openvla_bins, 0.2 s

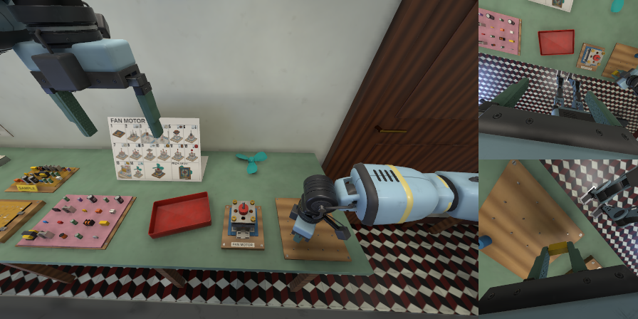R 195 239 519, 2 75 66, -54 56 -62, 35. L -201 -53 273, 0 74 67, 100 2 -2, 110. Base. Head 2 42. Camera 607, 0 -74 -67

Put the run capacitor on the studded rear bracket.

103 114 117 124 77 76 69 128 128 128 128 128 128 255 128 128 128 128 128
